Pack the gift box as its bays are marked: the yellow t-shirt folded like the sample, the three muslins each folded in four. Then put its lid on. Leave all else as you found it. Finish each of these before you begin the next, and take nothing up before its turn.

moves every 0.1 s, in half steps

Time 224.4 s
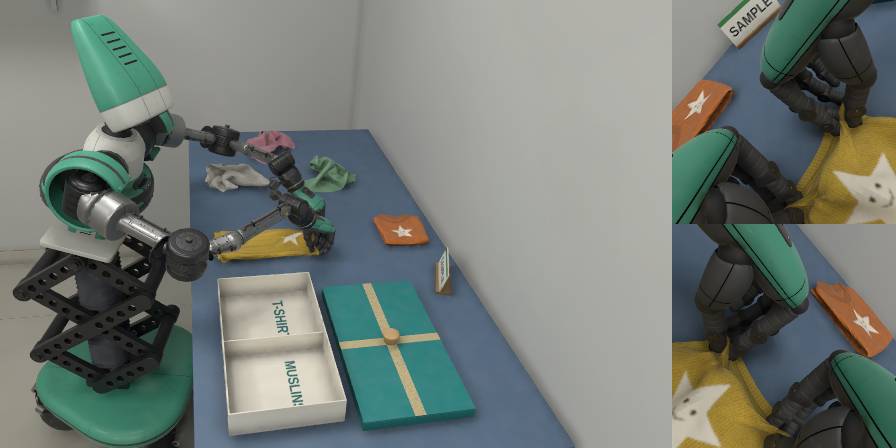C531 R496742615498600506572498570000t516536624i522552626m506551626r487547622l472549610e425696531 L491740638500600495405502531000t517462624i522449626m504450626r487453621l473451609e415706713

R500510500 L501510498
hold
Lm502513493
hold
L502508501i495527486
R500512500 Lt505460477
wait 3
R501504498 L499502502
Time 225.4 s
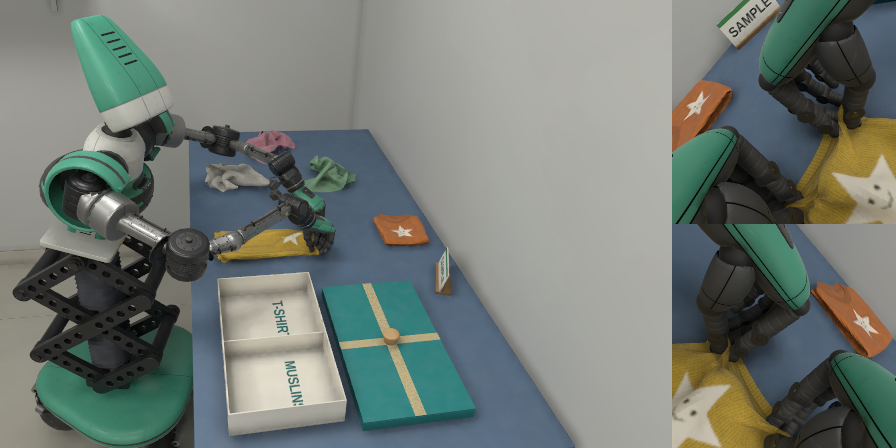C531 R495742615498600506572498570000t516536624i522552626m506551627r487547622l472549610e425696531 L491740637500600495405502531000t516462624i522449626m503451626r487453621l473451609e415706713

R499496497 L499496502
R499490497499502502500 L501490503
R497482496 L499484502
R495472497 L495474502
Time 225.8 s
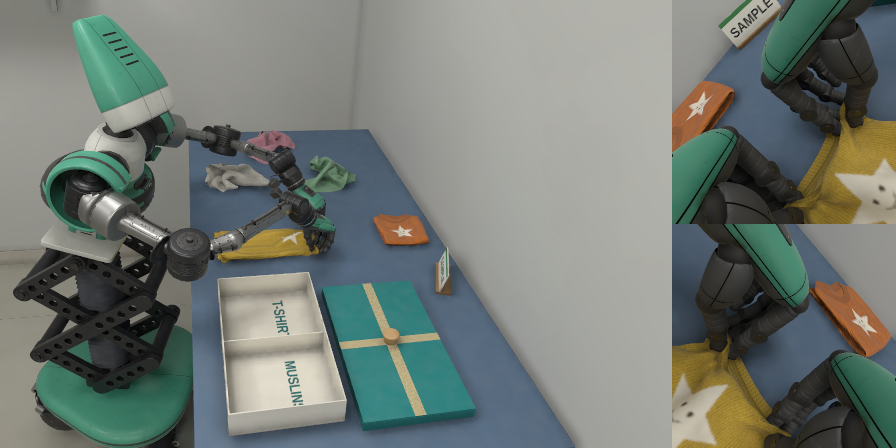C531 R495740615497600505572499569000t516537624i522552626m506552627r487547622l472549610e425695531 L492739638500600495405502531000t516461624i522449626m503451626r487453621l473451609e415705713

R493464496 L491466500
R492462498 L492462498
R490464497 L492462498
R490464497 L490464497
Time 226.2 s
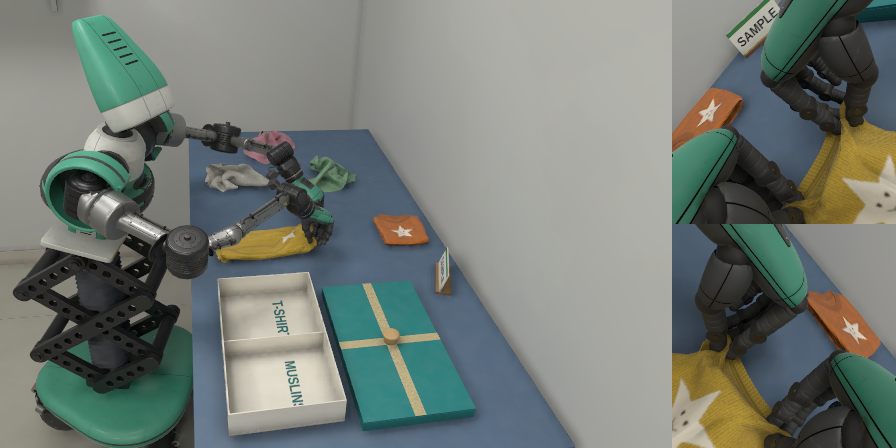C531 R494734615497600505572498569000t516537624i522552626m506552627r487547622l472549610e425692529 L490733637500600495405502531000t516461624i522449626m503451626r487453621l473451609e416703714

R490462497 L489462499
R486460497 L485460499
R480458494 L481458497
R476456494 L476458494
